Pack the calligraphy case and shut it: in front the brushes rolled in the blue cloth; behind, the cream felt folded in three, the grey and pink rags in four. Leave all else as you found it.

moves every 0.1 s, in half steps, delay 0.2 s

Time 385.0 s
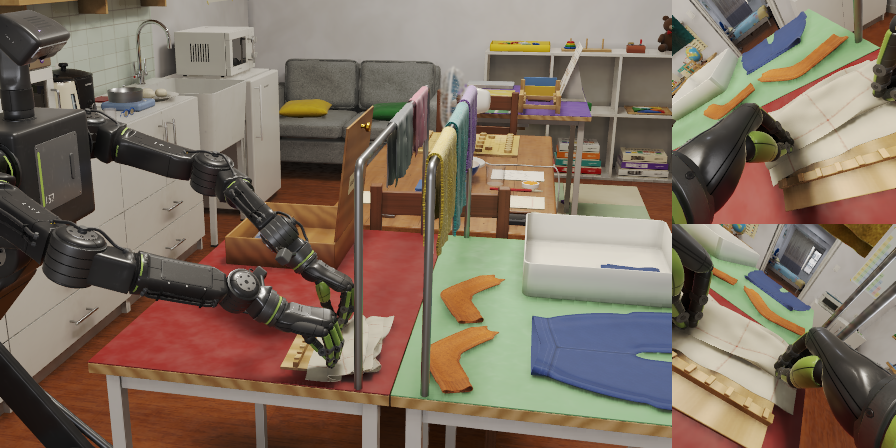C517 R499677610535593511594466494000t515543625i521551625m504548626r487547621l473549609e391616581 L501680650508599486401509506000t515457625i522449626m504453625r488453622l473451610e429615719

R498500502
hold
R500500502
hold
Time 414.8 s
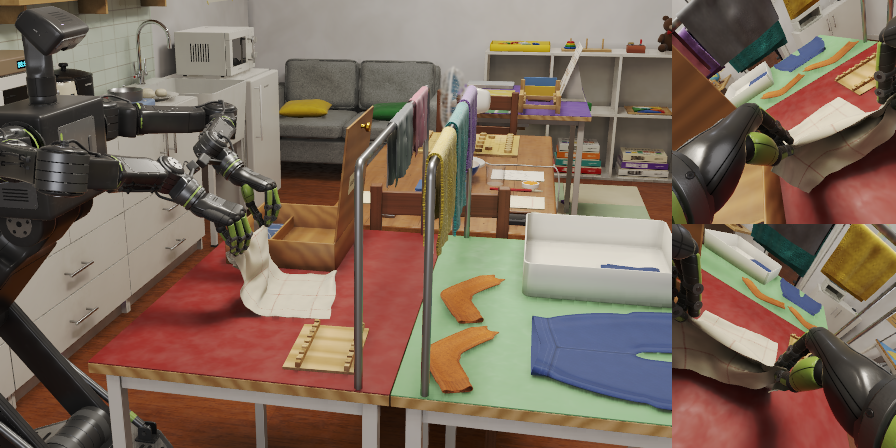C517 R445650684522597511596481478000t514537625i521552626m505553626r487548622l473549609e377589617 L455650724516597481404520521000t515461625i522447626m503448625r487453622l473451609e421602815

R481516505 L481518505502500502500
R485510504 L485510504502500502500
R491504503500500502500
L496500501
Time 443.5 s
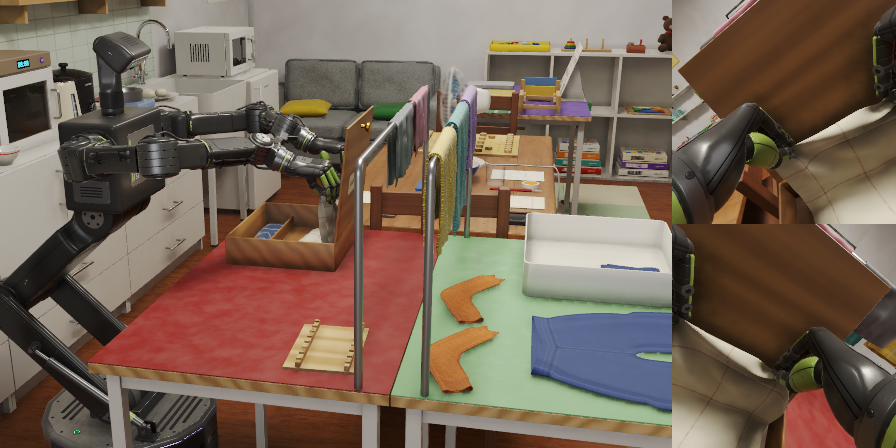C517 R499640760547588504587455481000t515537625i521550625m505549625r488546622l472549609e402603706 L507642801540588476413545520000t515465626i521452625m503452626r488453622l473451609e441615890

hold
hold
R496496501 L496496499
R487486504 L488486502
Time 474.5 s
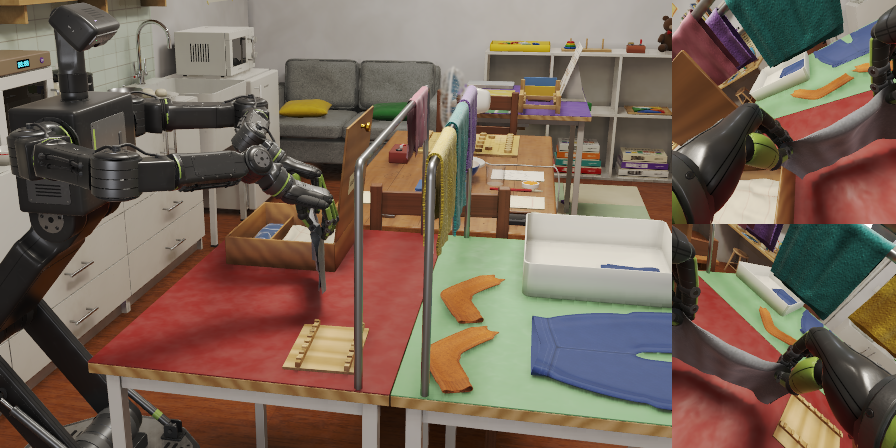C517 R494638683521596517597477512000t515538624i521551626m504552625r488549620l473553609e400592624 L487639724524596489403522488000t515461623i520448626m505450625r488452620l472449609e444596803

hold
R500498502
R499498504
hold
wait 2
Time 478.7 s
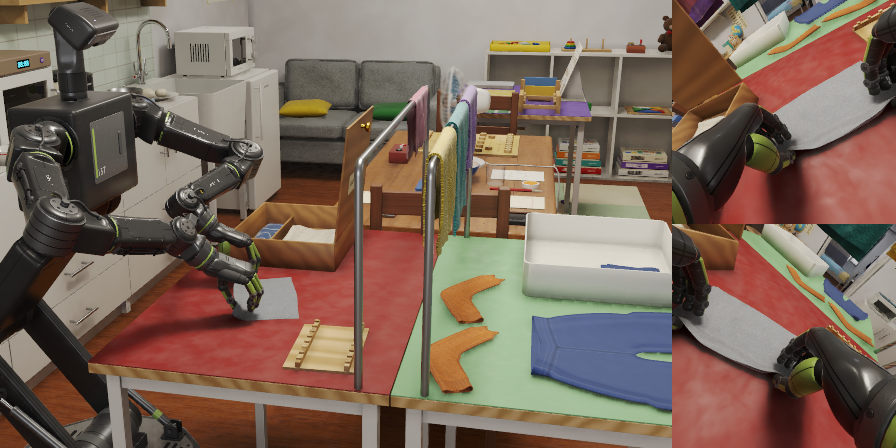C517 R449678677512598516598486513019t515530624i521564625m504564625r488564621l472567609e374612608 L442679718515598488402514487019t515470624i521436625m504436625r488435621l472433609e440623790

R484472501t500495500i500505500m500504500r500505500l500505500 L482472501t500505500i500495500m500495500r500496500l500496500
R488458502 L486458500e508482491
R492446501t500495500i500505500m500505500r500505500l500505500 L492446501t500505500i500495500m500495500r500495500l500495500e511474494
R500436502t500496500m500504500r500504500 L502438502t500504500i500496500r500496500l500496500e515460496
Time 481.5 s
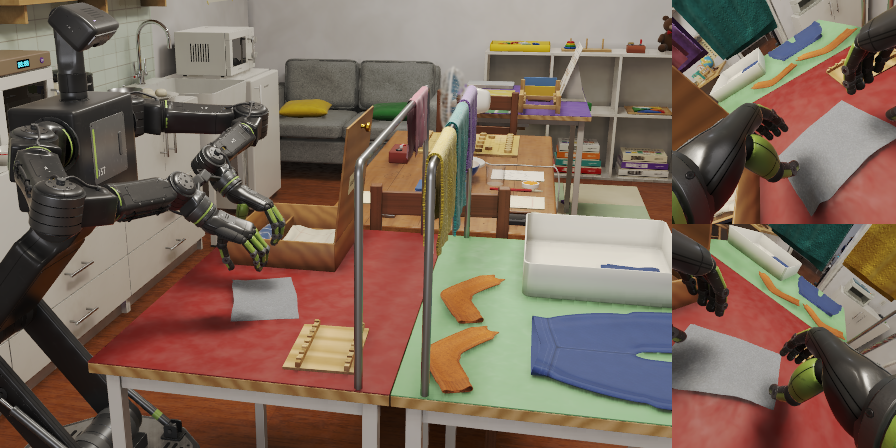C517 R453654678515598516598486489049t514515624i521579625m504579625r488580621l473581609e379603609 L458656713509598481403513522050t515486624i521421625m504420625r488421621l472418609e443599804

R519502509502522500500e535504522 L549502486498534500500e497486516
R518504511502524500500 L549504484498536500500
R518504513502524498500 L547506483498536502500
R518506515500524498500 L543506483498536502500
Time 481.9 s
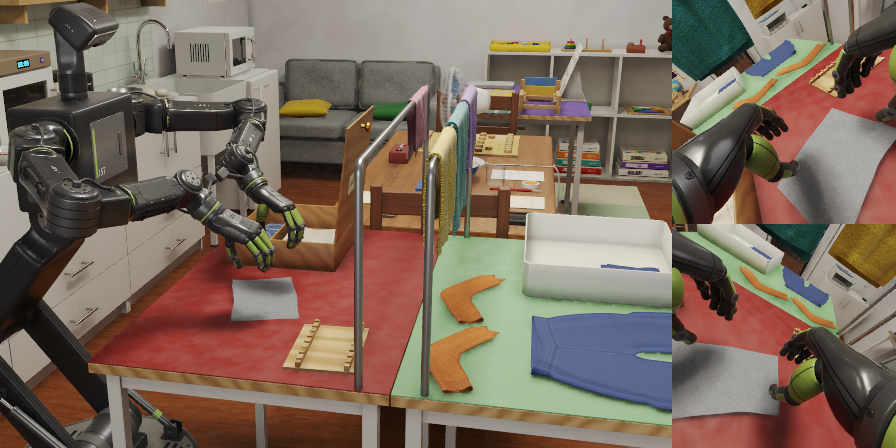C517 R458655679518597515594487470049t514515624i521579625m504579625r488580621l473581609e386605613 L470657709502597477414513549050t515486624i521421625m504420625r488421621l472418609e443597807

R516506513500524498500 L535506483498534502500
R514506512500524498500 L531504485498534502500
R512506512500524498500 L527504484498534502500
R512504512500524498500 L527502484498532500500
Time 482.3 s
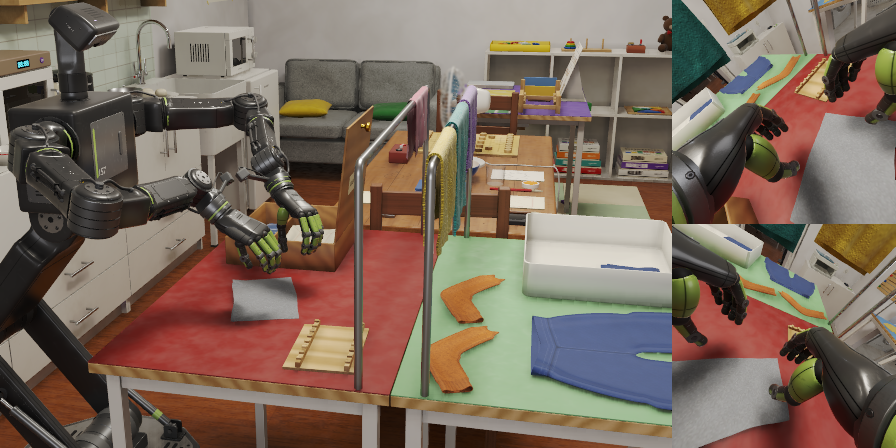C517 R462657682522597513588486455049t514515624i521579625m504579625r488580621l473581609e393608620 L478658706495597476427513567050t515486624i521421625m504420625r488421621l472418609e443593804

R512504512500524498500 L523504483498532500500
R510504514500522498500 L519504483496532499500e504544472
R506504513500520498500 L514504486496530501500e502548472
R505502509500518498500 L510502489498526502500
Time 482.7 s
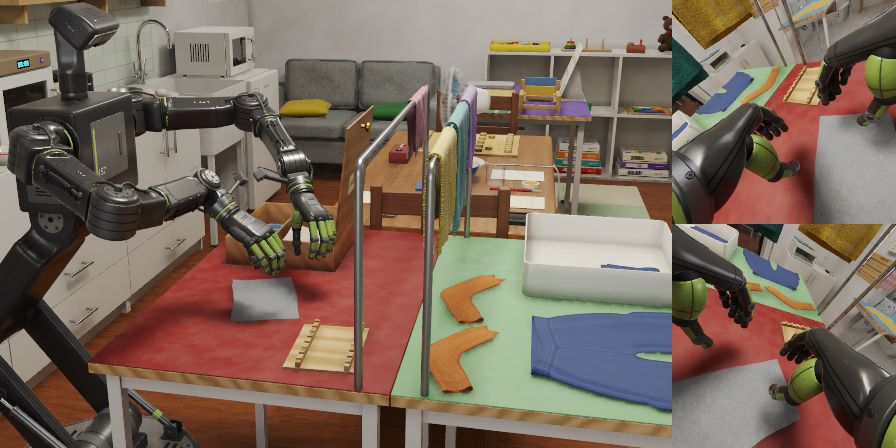C517 R465659684525596509577485438049t514515624i521579625m504579625r488580621l473581609e399611627 L484660702488596476447514584050t515486624i521421625m504420625r488421621l472418609e444597799

R503500507500512498500e517500521 L503502492498518500500
R501500506500508498500 L499500494498512500500
Re509490508
hold
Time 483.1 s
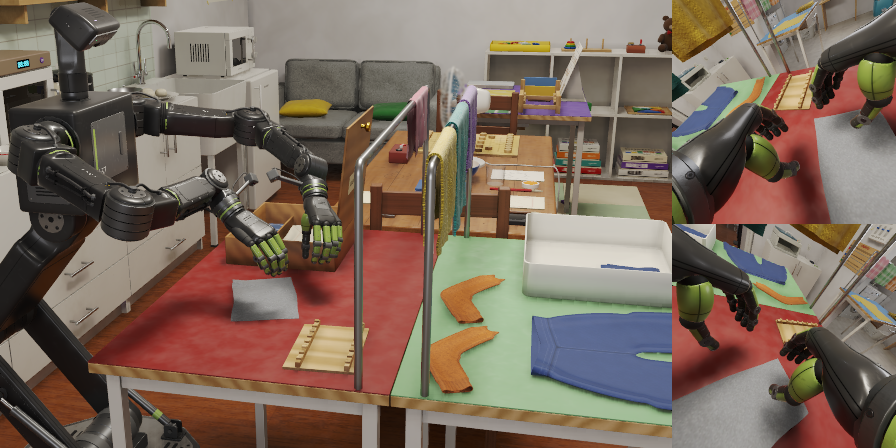C517 R466659686527596506570485430049t514515624i521579625m504579625r488580621l473581609e403612631 L486660700484596477460516590050t515486624i521421625m504420625r488421621l472418609e444604795

hold
hold
hold
hold
R498498498
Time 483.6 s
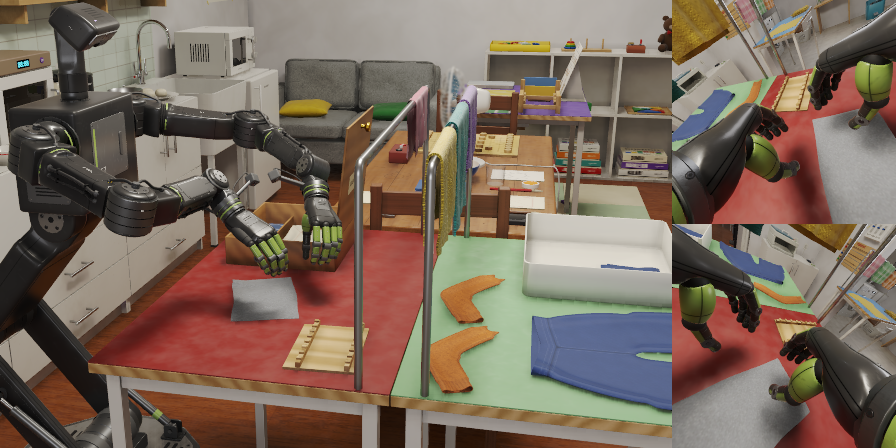C517 R466659686527596506570485430049t514515624i521579625m504579625r488580621l473581609e403611631 L486661700484596477460516590050t515486624i521421625m504420625r488421621l472418609e444604794

L498496500
hold
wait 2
B499503497
B498511487
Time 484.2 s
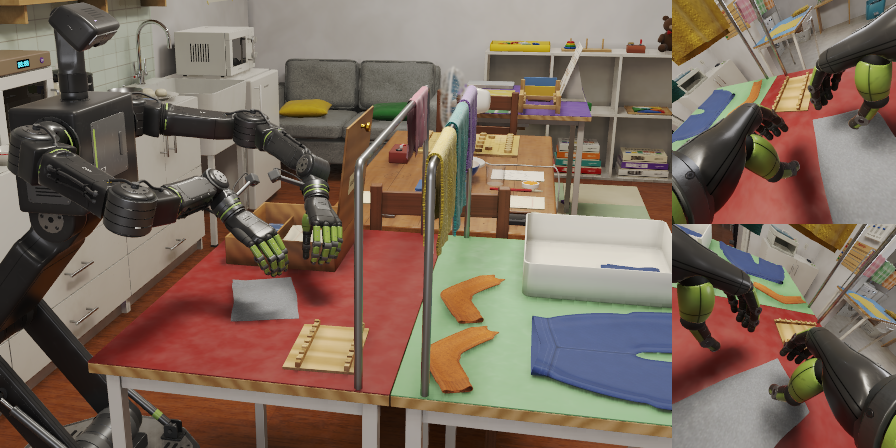C517 R466659686527596506570485430049t514515624i521579625m504579625r488580621l473581609e403611631 L486660700484596477460516590050t515486624i521421625m504420625r488421621l472418609e444604794

B496523474
B494534461
B493545450
B492553442
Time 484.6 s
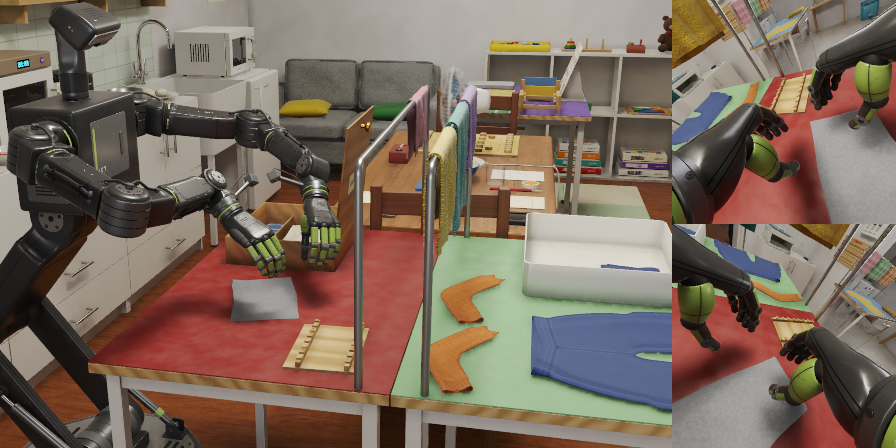C517 R463660685528596505565485425049t514515624i521579625m504579625r488580621l473581609e396611636 L484660698483596478467515593050t515486624i521421625m504420625r488421621l472418609e449604796

B491558436
B491560432
R498498498 B492560431
B492558434
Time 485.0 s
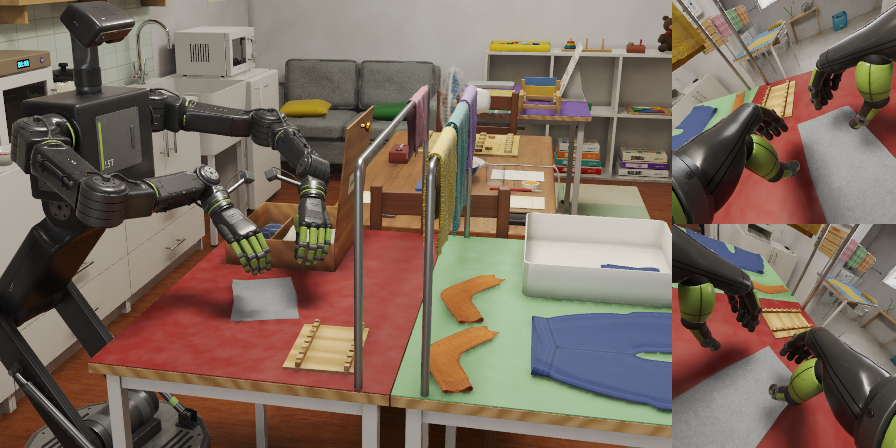C517 R454659689528596499550485415049t514515624i521579625m504579625r488580621l473581609e379611653 L477660698479596481485516598050t515486624i521421625m504420625r488421621l472418609e461604800

B492553441
B493545450
B494536460
B496524472
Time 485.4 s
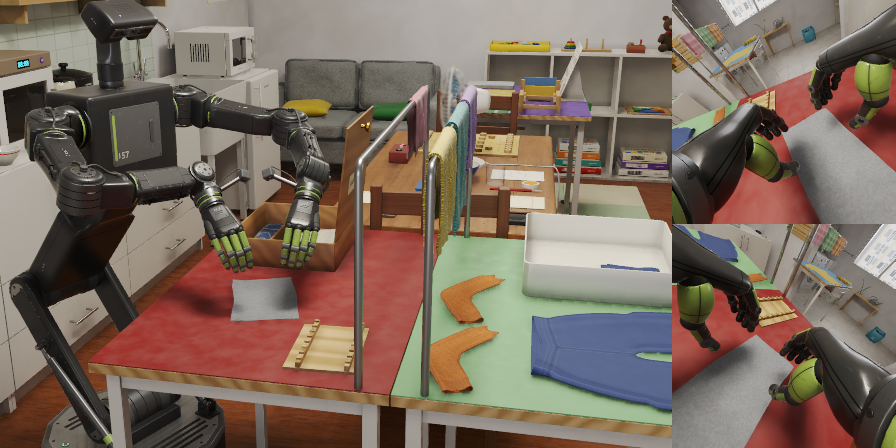C517 R447659694527596494533485407049t514515624i521579625m504579625r488580621l473581609e366611671 L471660698475596485503516599050t515486624i521421625m504420625r488421621l472418609e474604800

L495498495 B498512485
hold
hold
hold
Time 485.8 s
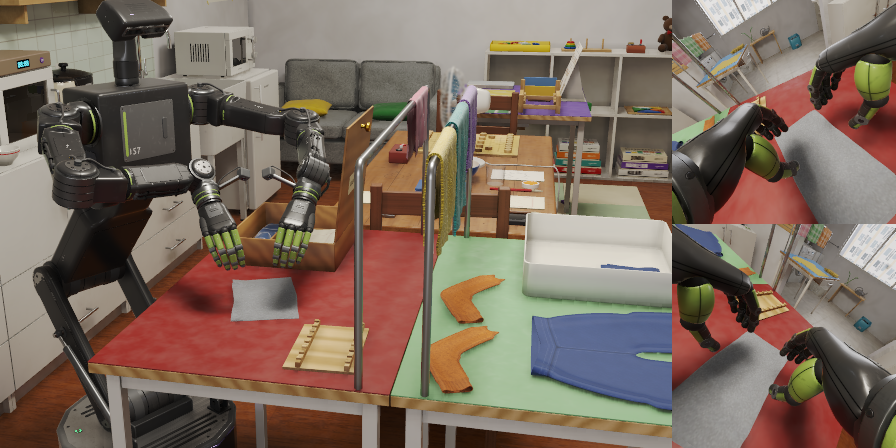C517 R445659695527596492528485405049t514515624i521579625m504579625r488580621l473581609e363611676 L469660697475596487508516598050t515486624i521421625m504420625r488421621l472418609e477604800

hold
hold
hold
hold
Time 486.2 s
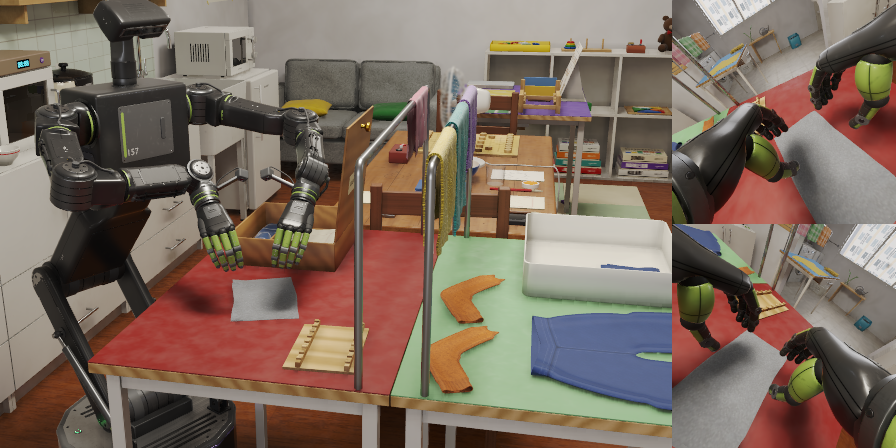C517 R445659694527596493528485405049t514515624i521579625m504579625r488580621l473581609e363611676 L469660697475596487508516598050t515486624i521421625m504420625r488421621l472418609e477604800

hold
R502506502502498500500t501497500i500503500m500503500r500502500l500503500 L499506504502502498500t500502500i500498500m500498500r500497500l500497500
R505514505502496502500 L501514506
R507524507503496505500 L505524509505504497500i500498500
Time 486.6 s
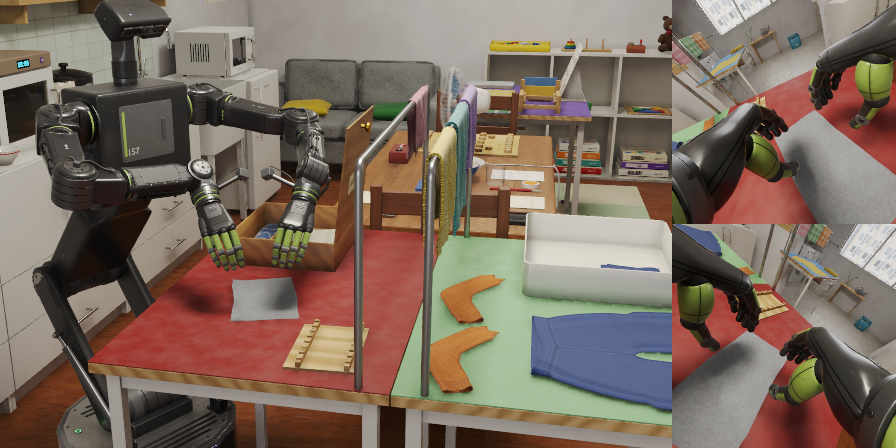C517 R445660695527596493529485405050t515514624i521579625m504580625r488580621l473582609e363611676 L469661697475596488509515598051t515486624i521420625m504420625r488420621l472418609e477604800

R509530508505494505500t500499500 L507530509505504495500
R509534506505494507500 L505534509507506495500
R509534506505492507500 L505534509507506495500
R506534503505492505500 L501534506507506495500
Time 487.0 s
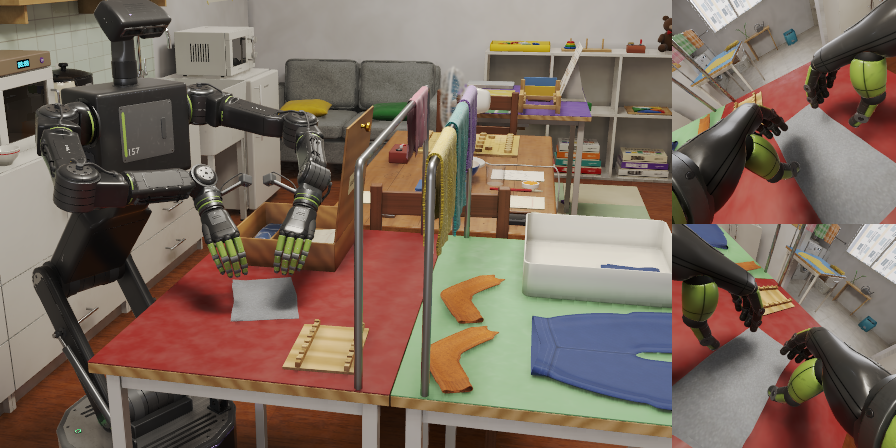C517 R447665696524597497533489406055t515512624i521582625m504582625r488582621l473584609e364613678 L471667699477597491512512599054t515488624i521419625m504418625r488418621l472416609e476607799

R502532502503494505500 L499532504505504495500
R500530502502498502500 L498530502
R500528502 L500530502
R498524502 L500526502500500500500
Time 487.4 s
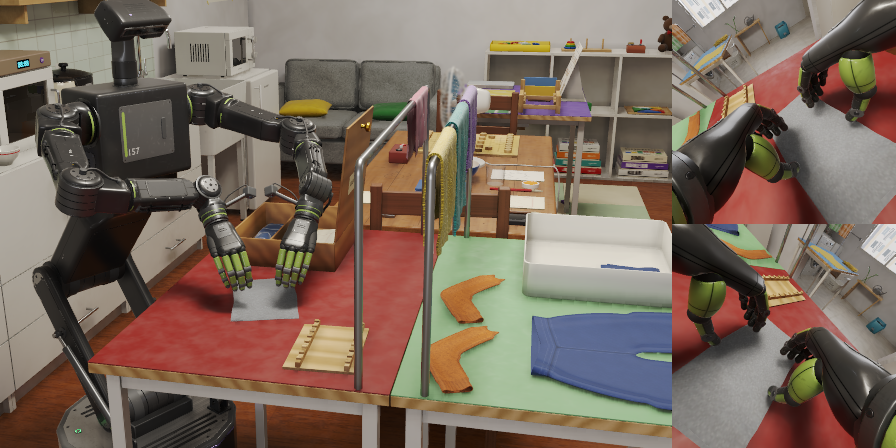C517 R448673696520598501537493408055t515512624i521582625m504582625r488582621l473584609e365616679 L471674700480598496516507599054t515488624i521419625m504418625r488418621l472416609e474611796

R498520502 L498520502
R498514500 L498514502
R500508500 L500506502
R500502502
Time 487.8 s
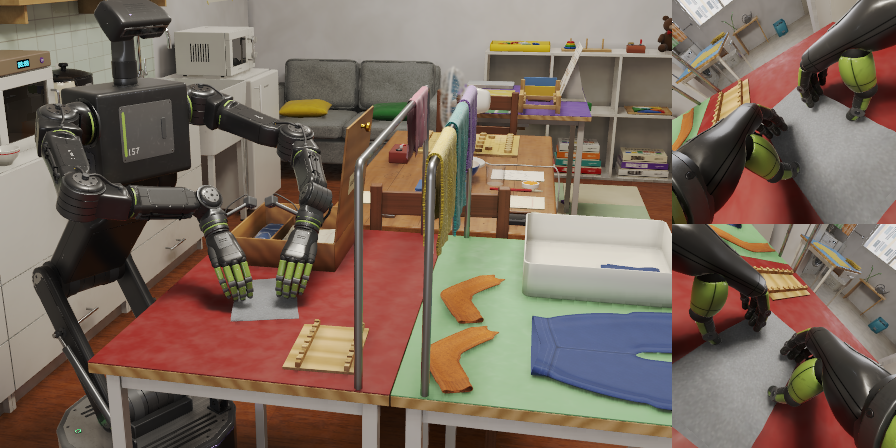C517 R448679696520598501537493407055t515512624i521582625m504582625r488582621l473584609e365618679 L471680700480598497516507599054t515488624i521419625m504418625r488418621l472416609e473614796

L498498502
L498498502
hold
hold
R500500502 L498500502
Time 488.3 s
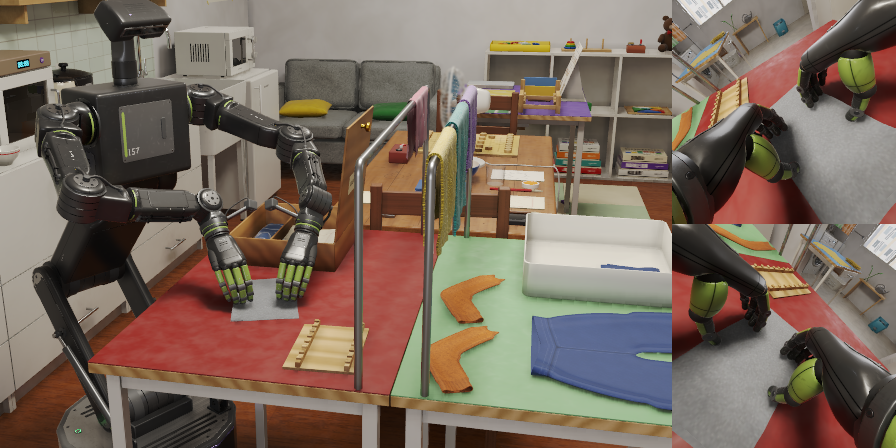C517 R448680696520598501537493407055t515512624i521582625m504582625r488582621l473584609e365618680 L471681700480598497516507599054t515488624i521419625m504418625r488418621l472416609e473615796

R500504502 L498504502
R500506502 L498506502
R500504502 L498504502
R500506500 L498506502
Lt501500500
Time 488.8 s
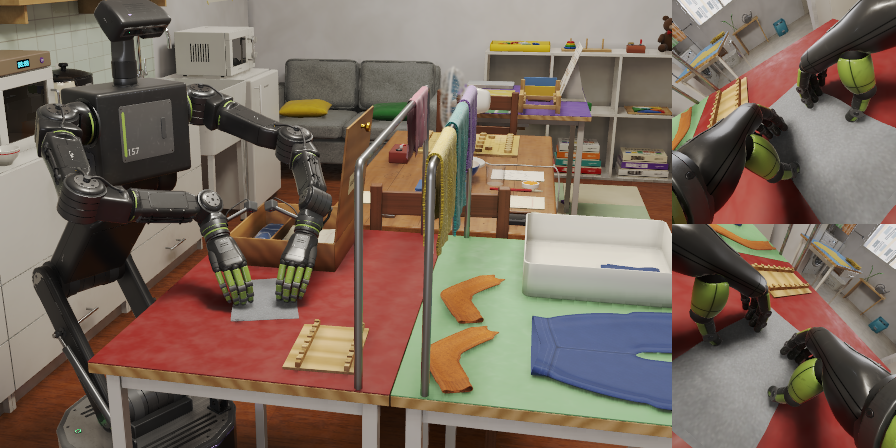C517 R448680697520598501537493407055t515512624i521582625m504582625r488582621l473584609e365619680 L471682700481598496516507599055t514488624i521419625m504418625r488418621l472416609e472615795

hold
R498506502500500500500
L496506501
hold
L495506503t500500501
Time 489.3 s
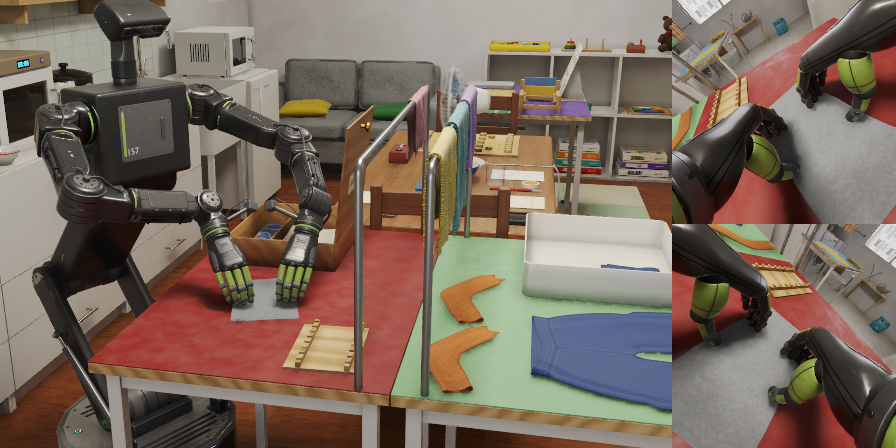C517 R448680697520598502538494408055t515512624i521582625m504582625r488582621l473584609e365619680 L471682699481598497516506599055t515489624i521419625m504418625r488418621l472416609e472615795

hold
Rt501505500i500495500m500495500r500495500l500495500 Lt500495501i500505500m500505500r500505500l500506500
R498504500 Lt500495500
Rt500505500i500495500m500495500r500495500l500495500 L497506504t500496500i500505500m500505500r500505500l500505500
Rt500505500i500495500m500495500r500495500l500495500 Lt500496500i500505500m500505500r500505500l500505500
Ri500495500m500495500r500495500l500495500 Lt500496500i500505500m500505500r500505500l500506500
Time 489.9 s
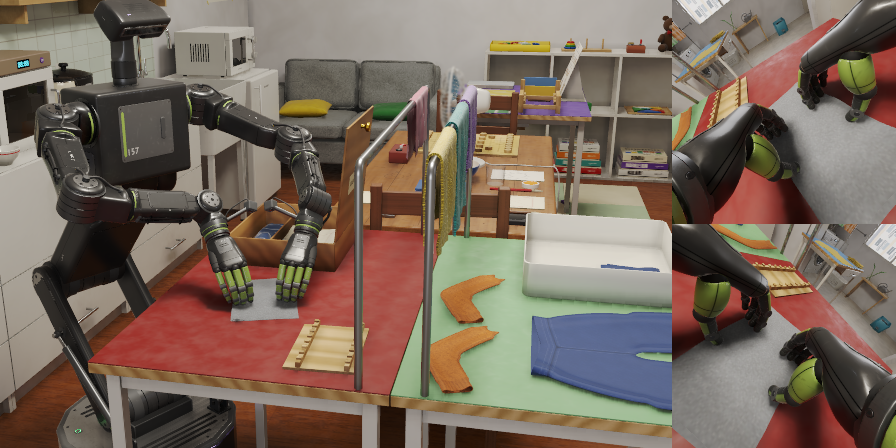C517 R448681697520598502538494408049t515514624i521577625m504577625r488577621l473579609e365619680 L471681700481598497516506599048t515487625i521423625m504423625r488422621l473421609e472615795

Ri500495500m500495500r500495500l500495500 Lt500495500i500505500m500505500r500505500l500505500
Rt501500500i500495500m500495500r500495500l500495500 Li500505500m500505500r500504500l500505500
Ri500495500m500495500r500496500l500495500 L496504501t500494500i500505500m500505500r500504500l500505500
Ri500494500m500495500r500496500l500495500 Lt500494500i500505500m500505500r500504500l500505500
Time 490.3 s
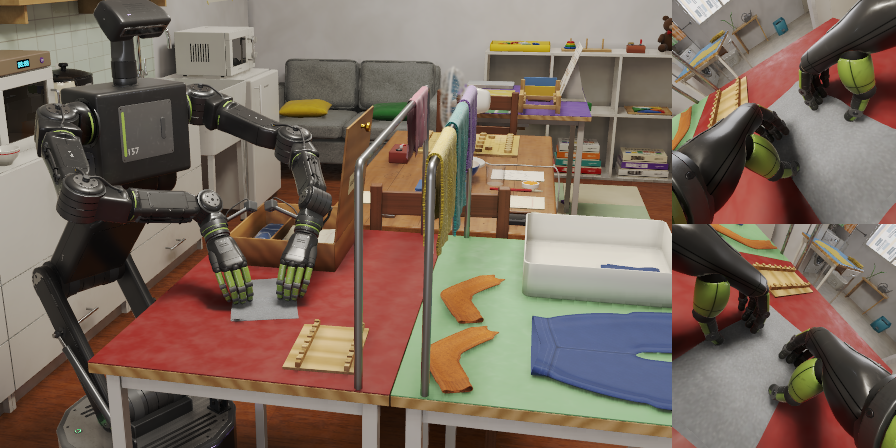C517 R448681697520598502538494408042t515515624i521571626m504572625r488572621l473574609e365619680 L471682700481598497516506599042t515485625i521429625m504429625r488428621l473427609e472615795

R500506500i500494500m500495500r500496500l500495500 Lt500493500i500505500m500505500r500504500l500505500
Ri500494500m500495500r500496500l500495500 L498504502t500493500i500505500m500505500r500504500l500505500
R498504502t500501500i500494500m500495500r500496500l500495500 Lt500493500i500505500m500505500r500504500l500505500
Ri500494500m500495500r500496500l500495500 Lt500493500i500505500m500505500r500504500l500505500
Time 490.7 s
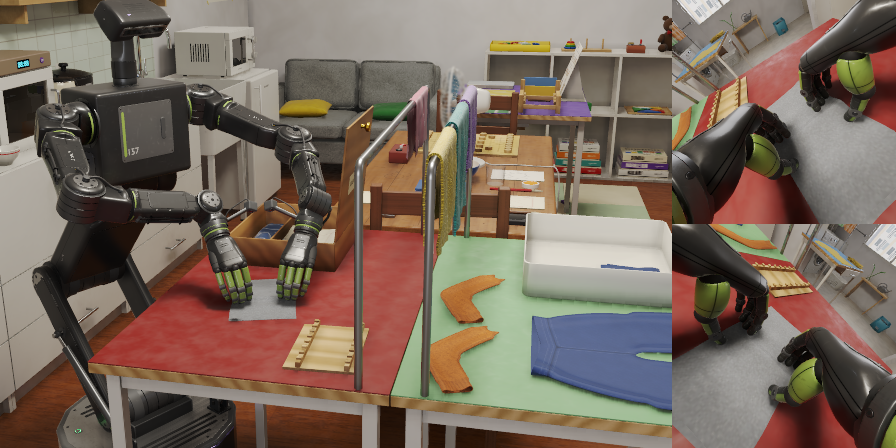C517 R448681697520598502538494408036t515513624i521563626m504565625r488566621l473567609e365619680 L471682700481598497516506599029t515479625i521436625m504436625r488433621l473434609e472615795

Ri500494500m500495500r500496500l499495500 Lt499492499i500505500m500505500r500504500l500505500
Ri500494500m500495500r500496500l499495500 L496506501t499492499i500505500m500506500r500504500l500505500
Ri500494500m500495500r500496500l500495500 Lt499493500i500506500m500506500r500504500l500505500
Ri500494499m500495500r500496500l500495500 Li500506500m500506500r500504500l500505500
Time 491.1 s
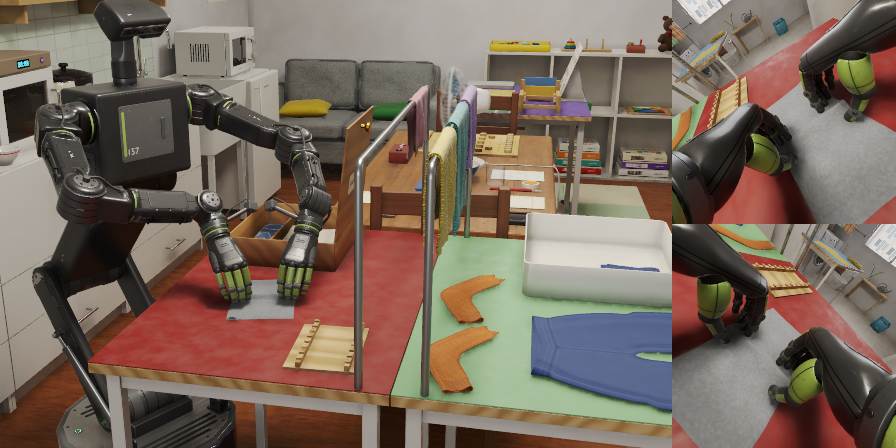C517 R448681697520598502538494408030t515514624i521557626m504560625r488561621l472561609e365619680 L471682700481598497516506599017t516473625i521441626m504441626r488438621l473440609e472615795

R498506502i500493499m500495500r500496500l500495500 Lt499494500i500506500m500505500r500504500l500505500
Ri500494499m500495500r500495500l500495500 Lt500493499i500506499m500505500r500504500l500505500
Rm500495500r500495500l500495500 L499506504t500492499i500506498m500505500r500504500l500505500
Rm500496500r500495500l500495500 Lt500493499m500503500r500504500l500504500
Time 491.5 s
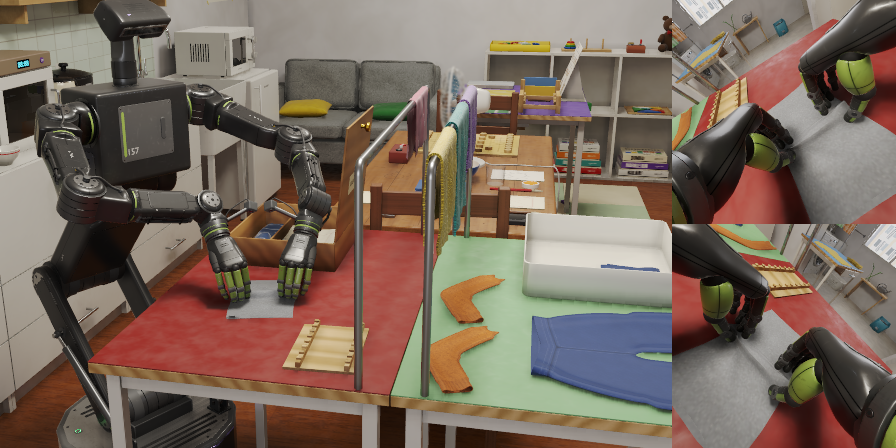C517 R448681697520598502538494408022t515514624i521549625m504553625r488556621l472554609e365619680 L471682699481598496516507598003t515467625i521449626m504448625r488444621l472447609e472615795

Rm500496501r500495500 Lt500495499i499502500m501501500r500508500
Rt500510500i500499500m500501500r500495500 Lt500490497i499505499m501502499
Rt501516499i500497499m500500499 Lt501486495i499507497m501504498
Rt501518498i499495498m500499499 L499506504m500504498
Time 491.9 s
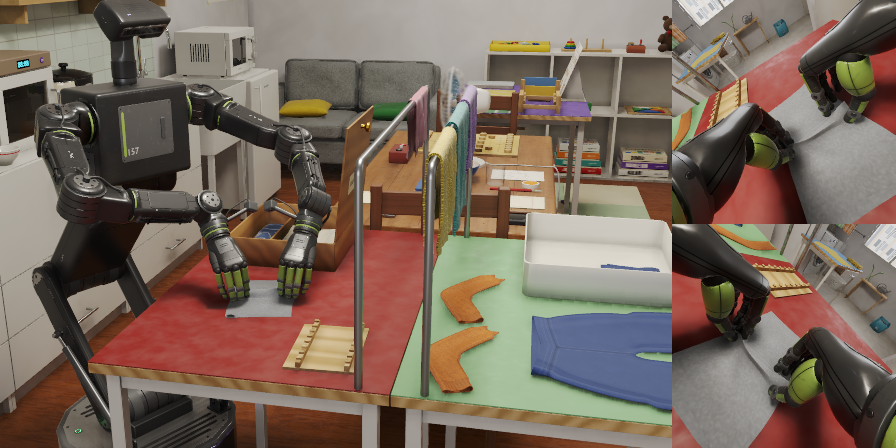C517 R449680696520598501537494408017t515515624i521546624m504548625r487549622l472549609e365619680 L471681699481598496516507598001t515466625i521449626m504449626r487451622l472451609e472615795

Rt500515498m500497500 Lt501486496
Rt500511498m501496500
hold
Rm500497500 Li499506498
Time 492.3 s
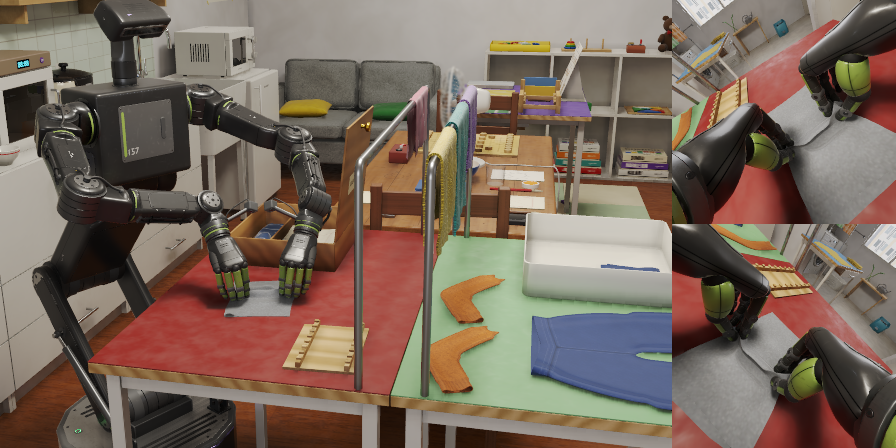C517 R449681697520598501538494408003t517528624i520545624m504547624r488547621l472549609e365619680 L471681699480598496516507598001t515466625i521452625m504450625r488453621l473451609e472615795

hold
Rt499508498
hold
Rt499510498 Lt501484495m500504498
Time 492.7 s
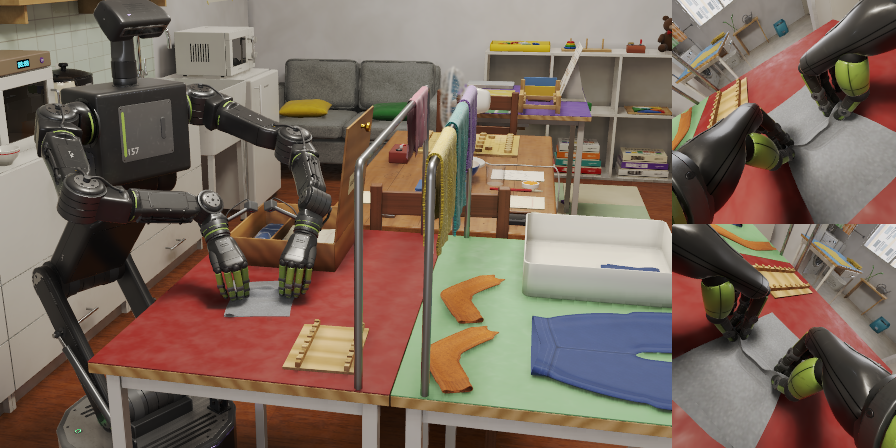C517 R449680697520598501537493408001t517529624i520545624m504545625r488547621l472549609e365619680 L471681699480598496516507598000t515466625i521451625m504450625r488453621l473451609e472615795

R496504501t500513497i500494498m501498499 L499504504t502481494i499509497m500505498
R496500501t500514496 L499500504t502480493i499510496
R496496499i499493497 L499496504
R496492499t500513496m500497498 L499492504
R498486502 L500486502
R498482502 L500482502
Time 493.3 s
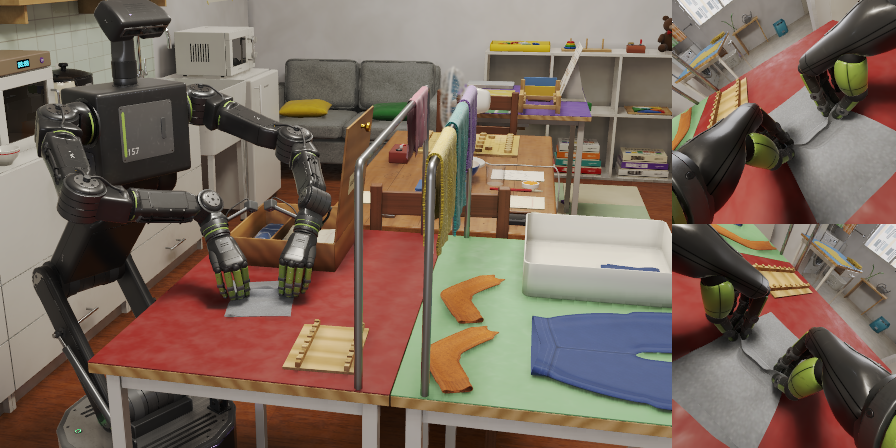C517 R448680696520598501537494407000t516531623i520546624m505546625r488547621l472549609e365618680 L471681700480598496516507599000t515465625i521450625m503450626r488453621l473451609e473615796

R498478502 L500478502
R498476500 L500476502
R500476500 L500474502
R498474502 L500474502
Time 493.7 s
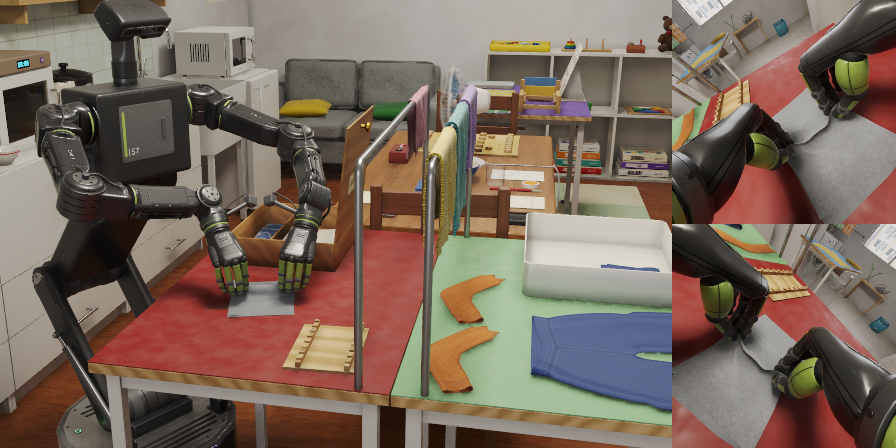C517 R448675696520598501537494407000t516531623i520546624m504545625r488547621l472549609e365617679 L471676700480598496516507599000t515465625i521450625m503450626r488453621l473451609e474613796

R498474502 L500474502
R498476502 L500474502
R500480502 L500478502
R500484500 L498484502
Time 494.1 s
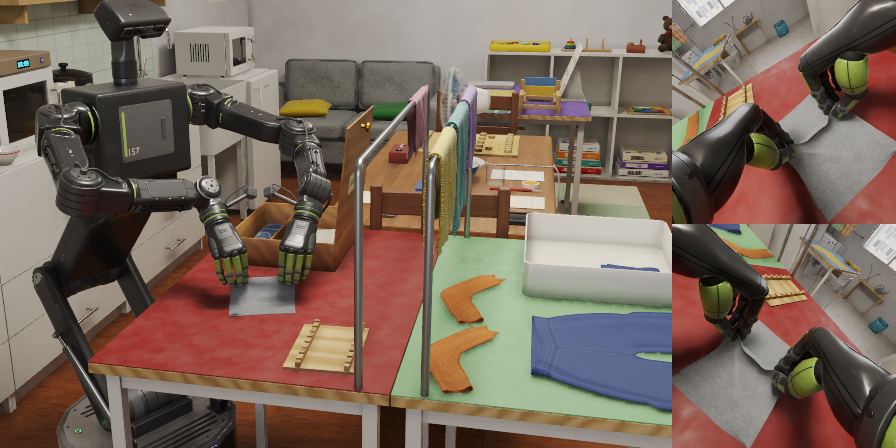C517 R448671696520598501537494407000t516531623i520546624m504545625r488547621l472549609e365614678 L471672700480598496516507598000t515465625i521450625m503450626r488453621l473451609e475610797

R500490502
R498494502
hold
L500496502
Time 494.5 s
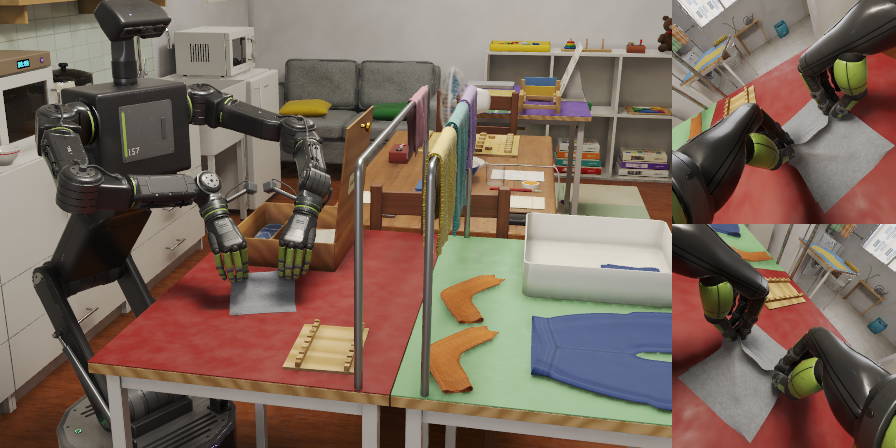C517 R448669696520598501537494407000t516531623i520546624m504545625r488547621l472549609e365613678 L471670700480598496516507599000t515465625i521450625m503450626r488453621l473451609e475609797

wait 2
R498492502 L498490502
R498482502 L498482502
R498470502 L498470502
R496462501 L498462502e504476499
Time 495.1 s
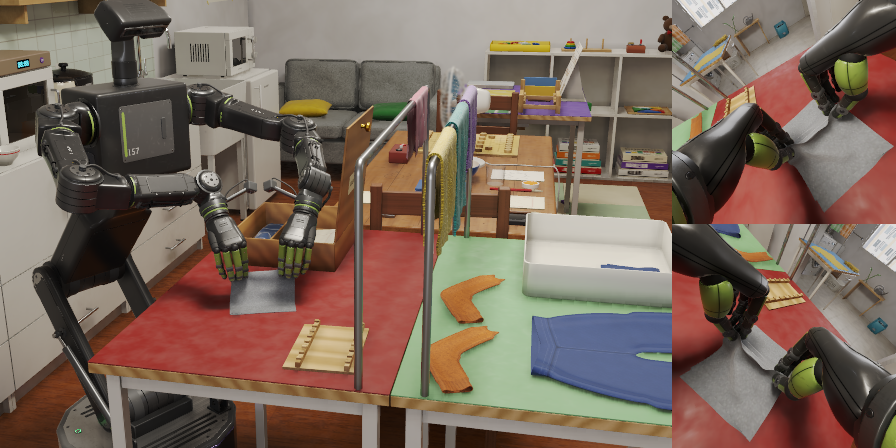C517 R448667696520598501537494407000t516531623i520546624m504545625r488547621l472549609e365612678 L471668700480598497516507599000t515465625i521450625m503450626r488453621l473451609e476608798

R496456501 L498454502
R496452501 L497450504
R496450501 L497450504
R496450501 L497452504
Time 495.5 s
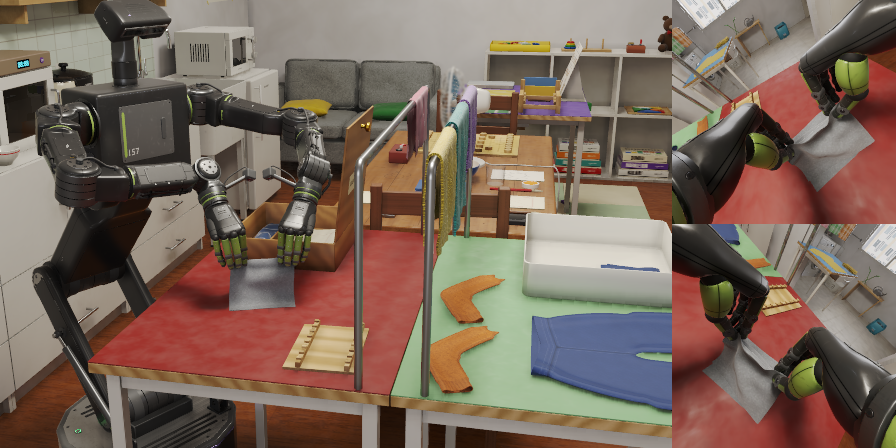C517 R448659697520598501537494407000t516531623i520546624m504545625r488547621l472549609e365608677 L471659700480598496516507598000t515465625i521450625m503450626r488453621l473451609e477602799

R496450501 L496450501
R496452501 L496450501
R496456501 L498454502e501472496
R496462501 L498462502
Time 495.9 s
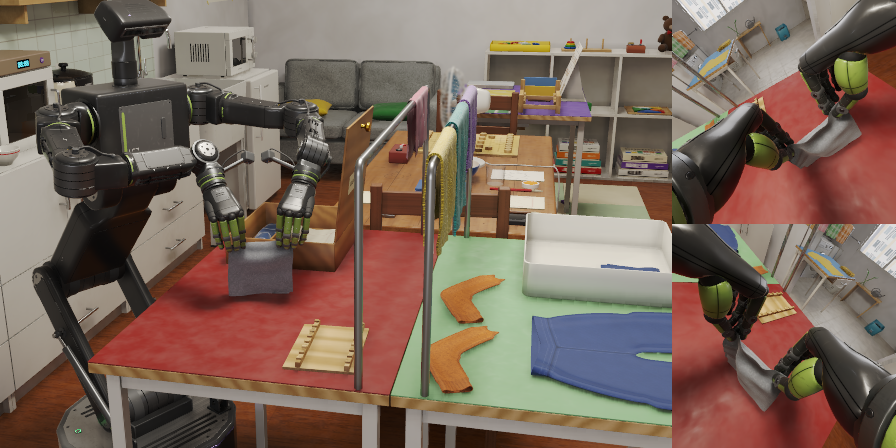C517 R447647697520598501537494407000t516531623i520546624m504545625r488547621l472549609e365603676 L470648700480598496516507599000t515465625i521450626m503450626r488453621l473451609e478597799

R498470502 L498470502
R498478502 L497480504
R498488502 L500488502
L500494502
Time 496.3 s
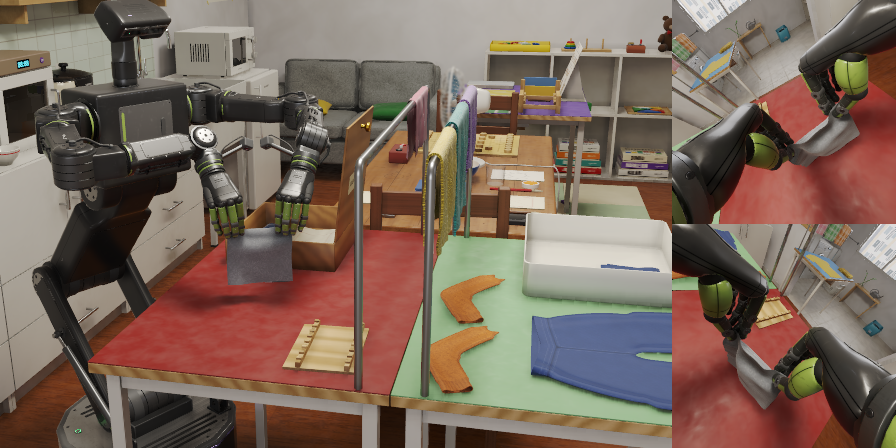C517 R447642697520598501537494407000t516531623i520546624m504545625r488547621l472549609e365599675 L470643700480598497516507599000t515465625i521450625m503450626r488453621l473451609e478593800

hold
hold
hold
hold
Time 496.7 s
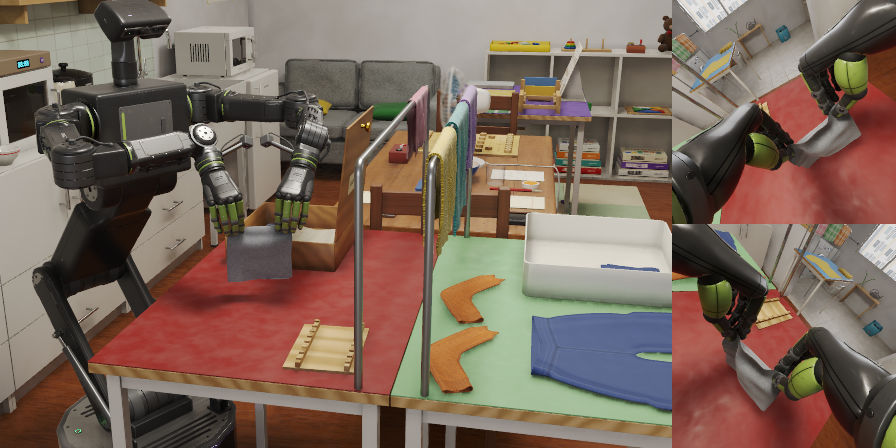C517 R447641697520598501537494407000t516531623i520546624m504545625r488547621l472549609e365599675 L470642700480598497516507599000t515465625i521450626m503450626r488453621l473451609e478593800

hold
hold
hold
hold
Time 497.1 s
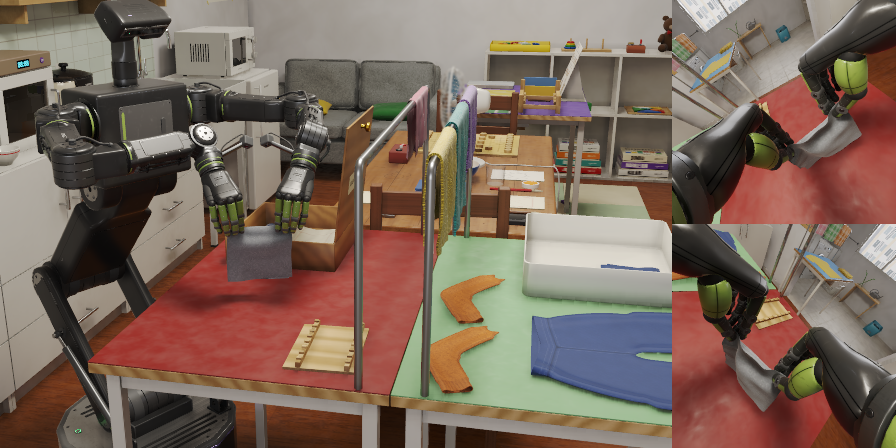C517 R447641697520598501537494407000t516531623i520546624m504545625r488547621l472549609e365599675 L470642700480598497516507599000t515465625i521450626m503450626r488453621l473451609e478593800

hold
hold
hold
hold
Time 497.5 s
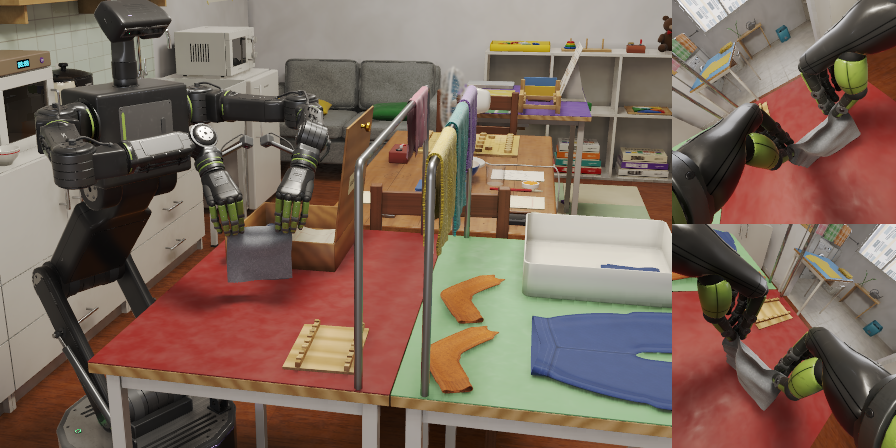C517 R447641697520598501537494407000t516531623i520546624m504545625r488547621l472549609e365599675 L470643700480598497516507599000t515465625i521450626m503450626r488453621l473451609e478593800

hold
hold
hold
hold
